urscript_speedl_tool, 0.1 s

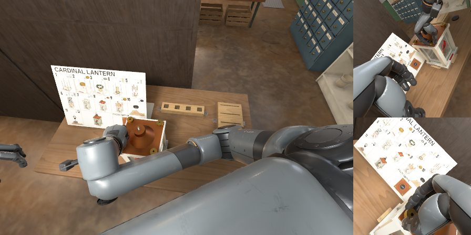R -197 527 218, 0 100 0, -14 0 99, 15, tips 17 30 124, 25 60 125, 6 63 124, -14 43 57. L -434 426 110, 0 100 -1, -60 -1 -80, 45, tips 17 -16 123, 26 -77 125, 6 -77 125, -13 -40 66. Base. Head -23 57. Camera 1594, 0 84 54, 100 0 0

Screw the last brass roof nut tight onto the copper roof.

speedl(in_tool([-0.005, -0.006, -0.004, 0.00, 0.01, -0.13]), a=5) # right
rq_move(253) # right
set_thumb([-0.011, -0.071, 0.021]) # right
set_index([0.005, 0.041, 0.015]) # right
set_middle([0.000, 0.029, 0.014]) # right
set_ring([0.000, 0.000, 0.000]) # right
speedl(in_tool([0.000, 0.000, 0.000, 0.00, 0.00, 0.00]), a=5) # left
rq_move(137) # left
set_thumb([0.000, 0.000, 0.000]) # left
set_index([0.000, 0.000, 0.000]) # left
set_middle([0.000, 0.000, 0.000]) # left
set_ring([0.000, 0.000, 0.000]) # left
set_base([0.000, 0.000, 0.00])
set_head([0.00, 0.00])
